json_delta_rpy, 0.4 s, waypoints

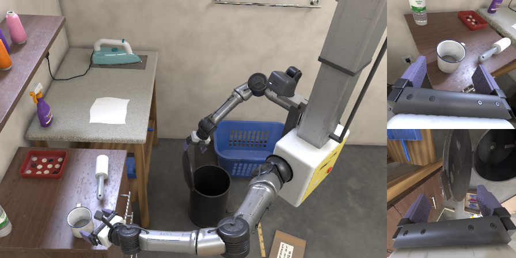R 534 129 645, 24 27 -93, -52 -78 -36, 94. L 340 831 913, 92 20 -34, 21 -98 0, 94. Base. Camera -327 1093 1996, 49 -54 -68, -71 -70 5

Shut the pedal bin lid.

{"right": {"position": {"x": -4.3, "y": -11.2, "z": -56.1}, "rotation": {"roll": 4.0, "pitch": -1.2, "yaw": -1.8}}, "left": {"position": {"x": -1.0, "y": -0.1, "z": -0.2}, "rotation": {"roll": 0.1, "pitch": -0.1, "yaw": 0.0}}, "base": {"forward": 0.1, "left": 0.1, "turn_left": 0.0}}
